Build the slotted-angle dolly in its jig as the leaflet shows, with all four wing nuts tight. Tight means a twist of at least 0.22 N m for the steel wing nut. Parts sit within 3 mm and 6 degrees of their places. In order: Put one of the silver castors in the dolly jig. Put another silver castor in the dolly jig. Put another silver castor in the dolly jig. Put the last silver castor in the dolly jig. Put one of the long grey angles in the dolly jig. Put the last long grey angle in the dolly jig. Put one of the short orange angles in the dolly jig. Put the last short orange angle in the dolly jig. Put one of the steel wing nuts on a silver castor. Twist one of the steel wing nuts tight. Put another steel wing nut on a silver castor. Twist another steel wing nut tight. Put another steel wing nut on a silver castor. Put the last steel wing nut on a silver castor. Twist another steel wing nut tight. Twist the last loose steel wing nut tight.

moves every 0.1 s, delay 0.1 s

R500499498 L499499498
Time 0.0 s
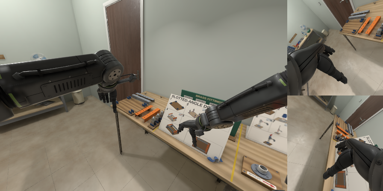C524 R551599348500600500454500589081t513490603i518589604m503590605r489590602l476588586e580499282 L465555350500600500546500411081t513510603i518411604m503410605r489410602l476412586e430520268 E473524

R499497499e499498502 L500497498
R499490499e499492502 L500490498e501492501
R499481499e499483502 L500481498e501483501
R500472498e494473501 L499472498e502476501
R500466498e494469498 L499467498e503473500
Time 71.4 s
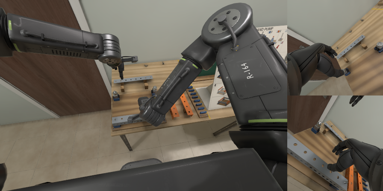C554 R498621319497600508478491597040t512512604i520565606m505565605r492534549l482534544e550530318 L470593349501600496515496401050t513492605i520430606m505430605r492466555l482467550e415517291 E491554

R546459537498488499500t500501500r500500502e597483468 L461553486e468535495
R548460535498487498500r500501503l501499503e596494460 L461553486499500500500e465544492
R549459533498487498500e588501453 L461553486e463551489
R550459531498486498500r500501503l501500502e578506448 L461550487499500500500e468545488
R551458529498486499500r500500502l500500501e567512448 L464545488499500500500e475541484
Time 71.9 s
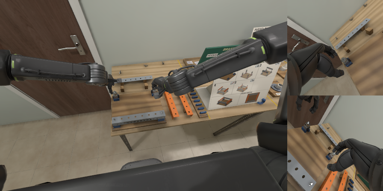C555 R518605334498600504461496592040t512513605i520566606m505566605r492535553l482533549e589522304 L453615344501600495515494401050t513492605i520430606m505430605r492466555l482467550e400532288 E491554

R551458527498486499500e555518451 L472536490499500500500e480534486
R551458525499486499500r500499501e544524457 L480526492
R547462523499487499500e533525466 L487518495
R542466520499488499500e522522476 L491512496
R533474515499491499500e513516485 L494506498
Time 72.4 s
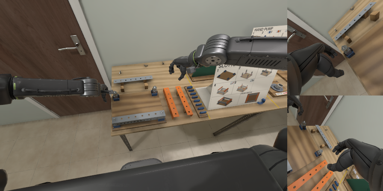C554 R539588345499600501444498583040t512513604i520566606m505566605r492534555l482532550e612530284 L443629341501600493515493401050t513492605i520430606m505430605r492466555l482467550e391545283 E491554

R523482510499493498500e507512493
R512490505
hold
R501498500 L500500499
R500499499500500500500
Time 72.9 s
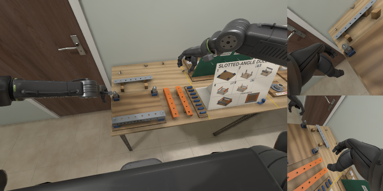C554 R547582349500600500437500578040t512513604i520566606m505566605r492534555l482532550e616535280 L442630340501600493515493401050t513492605i520430606m505430605r492466555l482467550e391546282 E491554

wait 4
L499499498
hold
hold
L500499498
hold
L500499499
hold
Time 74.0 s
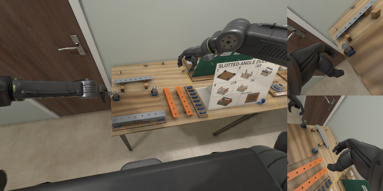C554 R547582349500600500437500578040t512513604i520566606m505566605r492534555l482532550e616535280 L442630340501600493515493401050t513492605i520430606m505430605r492466555l482467550e391546282 E491554

B502498500
B509492500
B518484500
B527475501
B535467501
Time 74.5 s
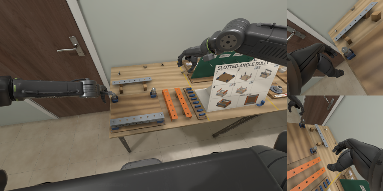C554 R547581350500600501437500578040t512513604i520566606m505566605r492534555l482532550e616535280 L442630341501600494515494401050t513492605i520430606m505430605r492466555l482467550e391547282 E491554

B542461501
B546457501
B548455501
B548455501
B547457502
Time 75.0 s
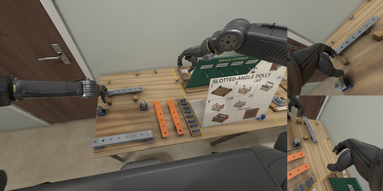C555 R547582349500600500437500578040t512513604i520566606m505566605r492534555l482532550e614535277 L442630340501600493515493401050t513492605i520430606m505430605r492466555l482467550e389546279 E491554

B543461502
B537466501
B529472500
B521480500
B512489500
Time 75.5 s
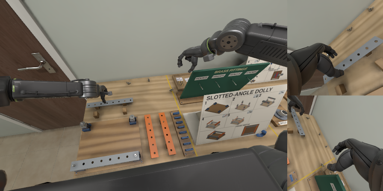C555 R547582348500600500437500578040t512513604i520566606m505566605r492534555l482532550e615535277 L442630339501600493515493401050t513492605i520430606m505430605r492466555l482467550e389546279 E491554

hold
hold
hold
hold
hold
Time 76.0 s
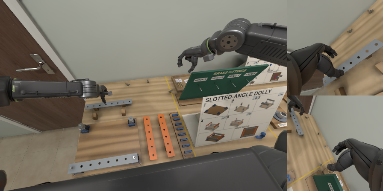C554 R547581349500600500437500578040t512513604i520566606m505566605r492534555l482532550e617535280 L442630340501600494515494401050t513492605i520430606m505430605r492466555l482467550e391546282 E491554

hold
hold
hold
hold
hold
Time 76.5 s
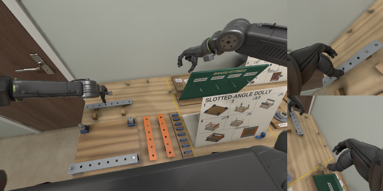C554 R547582349500600500437500578040t512513604i520566606m505566605r492534555l482532550e616535280 L442630340501600493515493401050t513492605i520430606m505430605r492466555l482467550e391546282 E491554

hold
L500508499
L499517498
L499526498
L499530498
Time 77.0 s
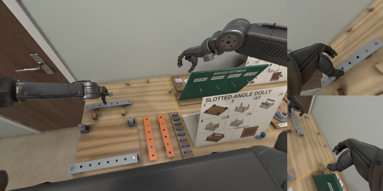C554 R547582349500600500437500578040t512513604i520566606m505566605r492534555l482532550e616535280 L442633340501600493515493401050t513492605i520430606m505430605r492466555l482467550e391548282 E491554

L499527498
L499522498500500500500
L499513498
hold
hold
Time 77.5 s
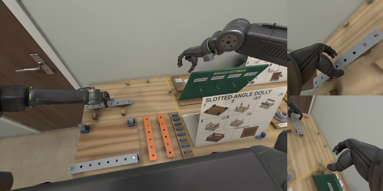C554 R547582349500600500437500578040t512513604i520566606m505566605r492534555l482532550e616535280 L442643340501600493515493401050t513492605i520430606m505430605r492466555l482467550e393555283 E491554

hold
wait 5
L501504500e504499504
L502509501
L502512501
L501511500t500497500i500502500m500503500
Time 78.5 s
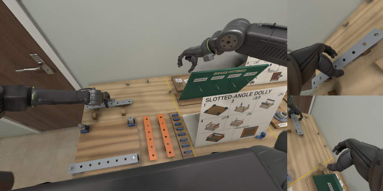C554 R547581349500600500437500578040t512513604i520566606m505566605r492534555l482532550e616535280 L442645340501600493515493401050t513492605i520430606m505430605r492466555l482467550e394555284 E491554

L500508499t500495500m500502500
L500505499t500497500
Lt500496500i500502500m500502500
Lt500501500i500501500m500501500
Lt500501500
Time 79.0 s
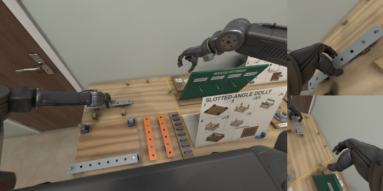C554 R547581349500600500437500578040t512513604i520566606m505566605r492534555l482532550e616535280 L442648340501600493515493401043t513488605i520432606m505432605r492466555l482467550e395558285 E491554

Lt500498500i500502500m500502500
Lt500492500i500508500m500508500
Lt500488500i500512500m500512500
Lt500489500i500512500m500512500
Lt500498499i500500499m500499499
Lt500492498i500501499m500500498r500500498l501500498
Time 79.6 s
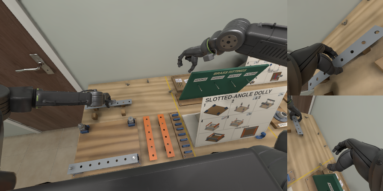C554 R547581349500600500437500578040t512513604i520566606m505566605r492534555l482532550e616535280 L442648340501600493515493401032t513485605i520440606m505440606r492466555l482467550e395558285 E491554

Lt501487496i499502498m500502497
Lt501488498i499504499m500504499r500500497
Lt501488498i499507499m500507499l501500498
Lr500500498
Lr500500498l500500498
Lr500500498l500500498
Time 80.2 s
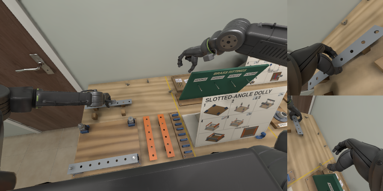C554 R547581349500600500437500578040t512513604i520566606m505566605r492534555l482532550e616535280 L442648340501600493515493401032t513483604i520438605m505438605r492466552l483467547e395558285 E491554

hold
Lr500500498l500500498
hold
Lt502481495i499510498m499509497r500499498l500499499
L500498498t502475493i499513497m499512496l500499499
L499496499
L499493502t503475492i499514496m500513495r500499499l500499499
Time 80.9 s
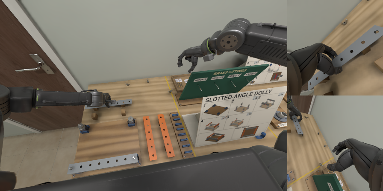C554 R547581349500600500437500578040t512513604i520566606m505566605r492534555l482532550e616535280 L442648340501600493515493401031t513482604i520439605m505439605r492465548l482466544e395558285 E491554

L499492503
hold
hold
L500497500t502475492m499513496r499499499
hold
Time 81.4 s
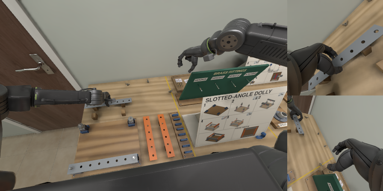C555 R547581349500600500437500578040t512513604i520566606m505566605r492534555l482532550e616535279 L442646341501600493515493401030t513482604i520439605m506439605r492465548l482465543e395556285 E491554

hold
hold
hold
L500489498
L499479498
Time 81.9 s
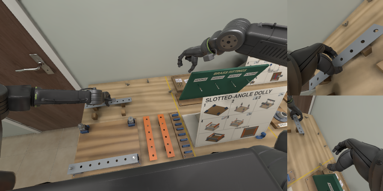C555 R547581349500600500437500578040t512513604i520566606m505566605r492534555l482532550e616535279 L442646341501600493515493401030t513482604i520439605m505439605r491464547l482465543e395556285 E491554

L500469499
L500464499e495477497
Re499500502 L500462496e494476495
L501462492e493476493
L502469481e491484490
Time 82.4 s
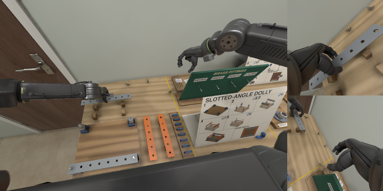C555 R547582349500600500437500578040t512513604i520566606m505566605r492534555l482532550e616535279 L442633341501600493515493401030t513482604i520439605m505439605r491464547l482465543e392549283 E491554

L504478469e488488487
L506488457501500500500e488497486
L507495449e487501485
L508500445e487507485
L508502445e490510487
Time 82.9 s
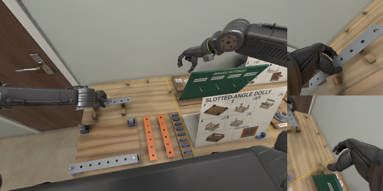C554 R547582349500600500437500578040t512513604i520566606m505566605r492534555l482532550e616535280 L444626326501600495515495401030t513482604i520439605m505439605r491464547l482465543e387545277 E491554

L508502450500500500500e492509490
L506503457e495508494
L505506469
L503509480500501500500
L502508490
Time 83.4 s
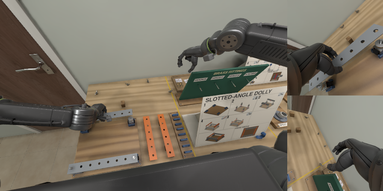C554 R547581349500600500437500578040t512513604i520566606m505566605r492534555l482532550e616535280 L447628308501600495515495401030t513482604i520439605m505439605r491464547l482465543e383549273 E491554

L501505495
L500501498
hold
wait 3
L500501498
L500503497500500501500
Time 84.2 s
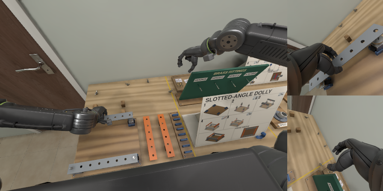C554 R547581349500600500437500578040t512513604i520566606m505566605r492534555l482532550e616535280 L447630307501600495514495401030t513482604i520439605m505439605r491464547l482465543e383551273 E491554

L500505496
L501505496500500502500
hold
hold
Lt501475492m500513495
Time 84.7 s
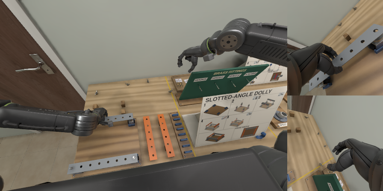C554 R547581349500600500437500578040t512513604i520566606m505566605r492534555l482532550e616535280 L448632306499600495514495401030t513482604i520439605m505439605r491464547l482465543e384552274 E491554

hold
hold
hold
hold
L500499499
L500500499501500501500
